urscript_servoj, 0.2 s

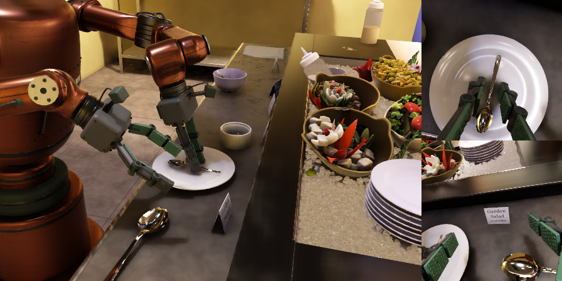R joints 31 88 -12 109 -109 45 25, 692 -378 128, 80 16 -58, 19 -98 0, 122. L joints 100 5 -59 46 -119 90 57, 691 -191 37, 29 3 -96, -2 -100 -4, 27. Torso joints 234. Camera 923 -1033 555, -20 86 -47, 97 24 3
servoj([0.5337, 1.5356, -0.2111, 1.9049, -1.9071, 0.7881, 0.4361]) # right
rq_move(30) # right
servoj([1.7520, 0.0849, -1.0234, 0.8021, -2.0757, 1.5783, 0.9901]) # left
rq_move(205) # left
set_torso([0.234])

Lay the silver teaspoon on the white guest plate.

servoj([1.7577, 0.0930, -1.0206, 0.8161, -2.0701, 1.5903, 0.9953]) # left
rq_move(198) # left
